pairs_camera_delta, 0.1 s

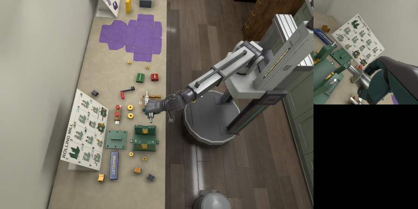R -40 50 1271, -18 28 94, -98 -10 -16, 31, tips 14 21 122, 25 66 123, 8 68 123, -8 28 64, -17 31 56. Base. Camera 1370, 6 -47 -88

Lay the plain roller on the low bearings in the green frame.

position x=-11 y=+34 z=-25 rotation rx=+0.5 ry=-1.5 rz=+0.3 grip=-15 thumb thumb_x=+4 thumb_y=+40 thumb_z=-18 index index_x=-4 index_y=-19 index_z=-6 middle middle_x=-3 middle_y=-21 middle_z=-9 ring ring_x=+0 ring_y=+0 ring_z=-1 little little_x=+1 little_y=+0 little_z=+1 | base forward=+0 left=+0 turn_left=+0.0
